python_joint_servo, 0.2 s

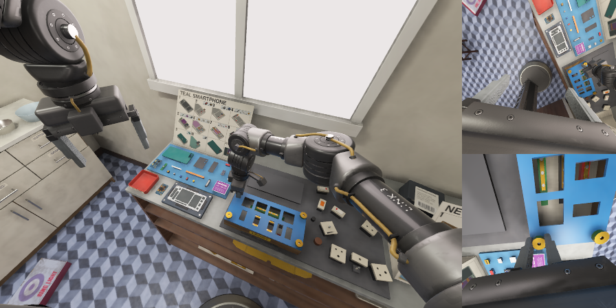R joints 75 -5 -99 57 -75 -8 74, 545 -6 870, 0 0 -100, -98 22 0, 22. L joints 145 39 -115 131 -71 39 -152, 380 258 1267, 0 0 -100, 48 -88 0, 110. Torso joints 839. Base. Camera 130 4 1535, 69 4 -72, 6 -100 0
right.servo_j([1.303, -0.081, -1.735, 0.995, -1.305, -0.145, 1.296])
right.gripper.move(0.022)
left.servo_j([2.538, 0.684, -2.008, 2.291, -1.245, 0.687, -2.658])
left.gripper.move(0.110)
torso.move(0.839)
base.move(0.000, 0.000, 0.000)

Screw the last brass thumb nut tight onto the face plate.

right.servo_j([1.295, -0.082, -1.719, 0.990, -1.313, -0.160, 1.681])
right.gripper.move(0.014)
left.servo_j([2.538, 0.685, -2.009, 2.290, -1.245, 0.687, -2.660])
